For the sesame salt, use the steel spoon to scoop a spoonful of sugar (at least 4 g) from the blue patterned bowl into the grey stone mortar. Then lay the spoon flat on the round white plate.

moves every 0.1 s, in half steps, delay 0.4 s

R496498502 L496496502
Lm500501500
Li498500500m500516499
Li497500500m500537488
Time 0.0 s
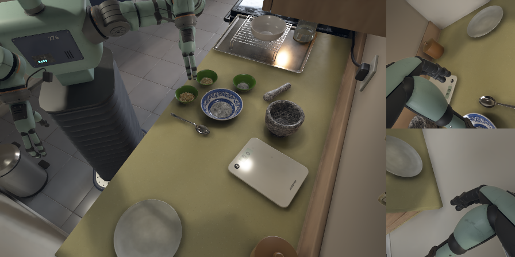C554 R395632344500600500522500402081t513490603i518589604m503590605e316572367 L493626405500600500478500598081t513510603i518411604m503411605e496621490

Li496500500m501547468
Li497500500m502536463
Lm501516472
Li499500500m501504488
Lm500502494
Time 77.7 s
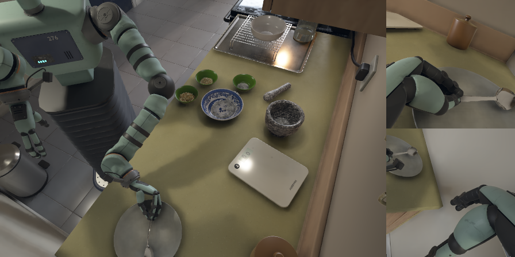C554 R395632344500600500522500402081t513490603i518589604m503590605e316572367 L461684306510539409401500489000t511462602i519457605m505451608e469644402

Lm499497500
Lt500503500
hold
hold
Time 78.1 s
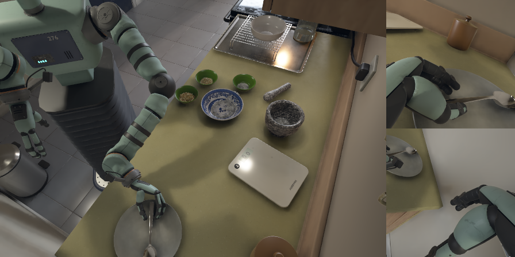C554 R395632344500600500522500402081t513490603i518589604m503590605e316572367 L462683306510539409401500489026t512479604i520442606m504439605e469643402

L498486501
L498474501
L499458503
L500444504
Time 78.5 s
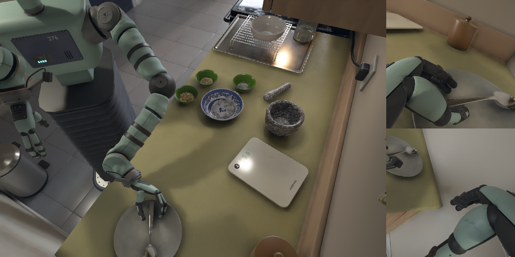C554 R395632344500600500522500402081t513490603i518589604m503590605e316572367 L462683306510539409401500489033t512483604i518438605m504437605e469643403

L506432513
L517426521
L520430522
L517434521
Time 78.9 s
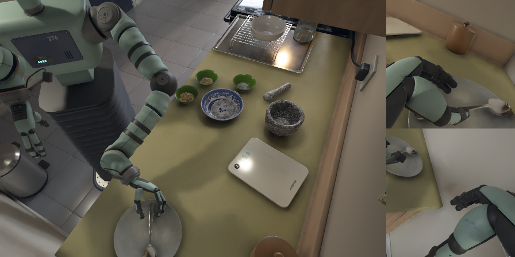C554 R395632344500600500522500402081t513490603i518589604m503590605e316572367 L462677306510539409401500489033t512483604i518438605m504437605e471641403

L512448516
L508462512
L504478507
hold
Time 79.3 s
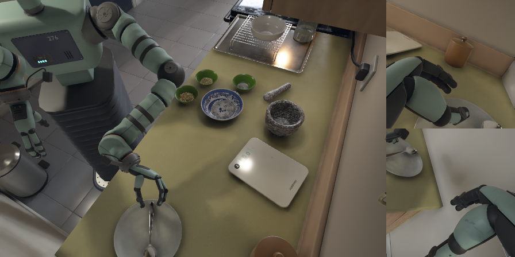C554 R395632344500600500522500402081t513490603i518589604m503590605e316572367 L466662310510539409401499489033t512483604i518438605m504437605e478634406

hold
L496496502
hold
hold
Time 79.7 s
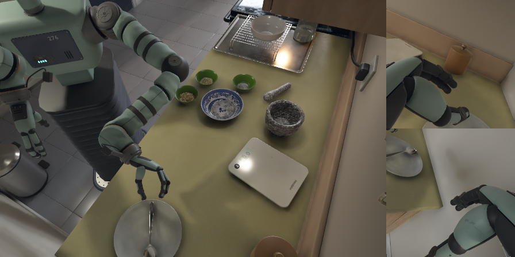C554 R395632344500600500522500402081t513490603i518589604m503590605e316572367 L468656312510539409401500489033t512483604i518438605m504437605e481630409

hold
hold
hold
hold
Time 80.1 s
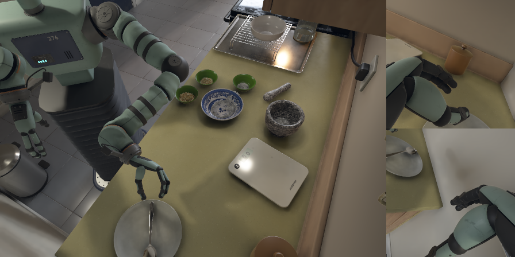C554 R395632344500600500522500402081t513490603i518589604m503590605e316572367 L468656312510539409401500489033t512483604i518438605m504437605e481630409

hold
hold
hold
hold
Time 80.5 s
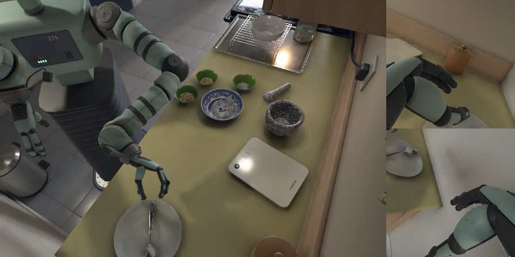C554 R395632344500600500522500402081t513490603i518589604m503590605e316572367 L468656312510539409401500489033t512483604i518438605m504437605e481630409

hold
hold
hold
hold
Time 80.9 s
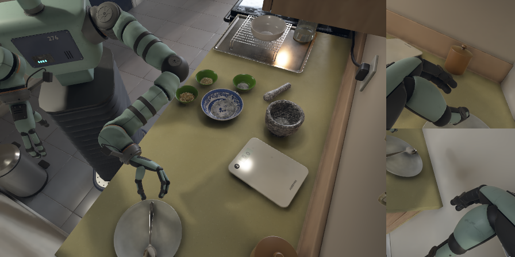C554 R395632344500600500522500402081t513490603i518589604m503590605e316572367 L468656312510539409401500489033t512483604i518438605m504437605e481630409

hold
hold
hold
hold
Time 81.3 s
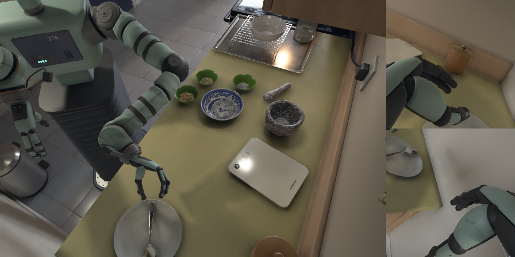C554 R395632344500600500522500402081t513490603i518589604m503590605e316572367 L468656312510539409401500489033t512483604i518438605m504437605e481630409

done
